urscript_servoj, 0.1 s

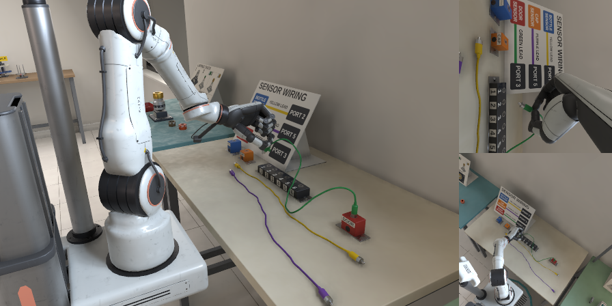R joints -46 0 134 -116 54 61, 555 214 133, 57 -54 -62, 78 60 19, 0, tips 23 54 155, 27 73 157, 9 62 99, -14 58 88, -31 56 79. Torso joints 464. Base. Camera -37 -745 529, 38 85 -35, 90 -43 -4
servoj([-0.8025, 0.0052, 2.3443, -2.0244, 0.9497, 1.0714])
rq_move(255)
set_thumb([0.023, 0.054, 0.155])
set_index([0.027, 0.073, 0.157])
set_middle([0.009, 0.062, 0.099])
set_ring([-0.014, 0.058, 0.088])
set_little([-0.031, 0.056, 0.079])
set_torso([0.464])
set_base([0.000, 0.000, 0.0000])

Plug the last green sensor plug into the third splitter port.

servoj([-0.7959, 0.0896, 2.3252, -2.1222, 1.0607, 0.9783])
set_thumb([0.026, 0.064, 0.150])
set_index([0.028, 0.063, 0.151])
set_ring([-0.014, 0.058, 0.087])
set_little([-0.030, 0.056, 0.079])
set_base([0.000, 0.000, 0.0001])
